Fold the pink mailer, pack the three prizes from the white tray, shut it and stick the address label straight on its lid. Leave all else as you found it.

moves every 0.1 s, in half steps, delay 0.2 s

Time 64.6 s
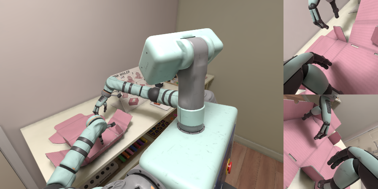C528 R435633437490599509435500424039t512514605i517566606m503565605e522597431 L439647396507599507569500427075t513504604i518417605m504416605e433619304

hold
hold
R499510498500502500500t500507500i500494500m500495500 L501508498
R497520497 L499520498500502500500
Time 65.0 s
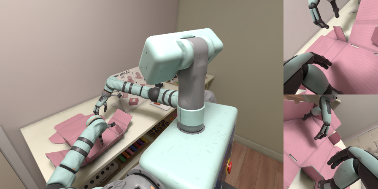C528 R435633437490599509435500424039t512514605i517566606m503565605e522597432 L439647396507599507569500427075t513504604i518417605m504416605e433619304

R499526498500502500500t500507500i500494500m500494500 L497524497
R501526498t500506500i500494500m500494500 L497522497500502500500
R500526500t500505500i500494500m500494500 L501518498
R500524500t500505500i500493500m500494500 L502512499
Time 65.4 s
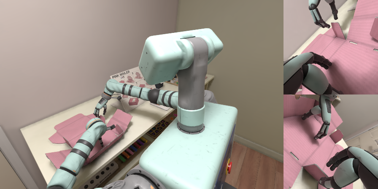C528 R434638437490599509434500425026t513521605i517559606m503559606e521599431 L438652396508599507568500427075t513504605i518417605m504416605e434621303

R501514498t500506500i500493500m500494500 L502512499
Rt500506500i500493500m500494500 L501516498
Rt500506500i500493500m500494500 L501520498m500501501
Rt500506499i500493499m500494499 L500522500
